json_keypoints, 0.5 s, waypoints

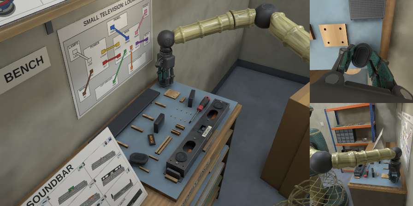R 810 -511 60, -1 1 -100, 76 -65 -1, 47. Base. Camera 631 727 897, 15 -77 -62, -98 -18 -1
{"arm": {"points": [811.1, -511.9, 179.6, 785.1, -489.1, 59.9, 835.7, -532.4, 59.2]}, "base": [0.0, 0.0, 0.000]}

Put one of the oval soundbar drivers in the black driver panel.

{"arm": {"points": [798.7, -499.0, 236.2, 776.0, -479.0, 116.5, 820.2, -516.7, 115.9]}, "base": [0.1, 0.0, 0.000]}
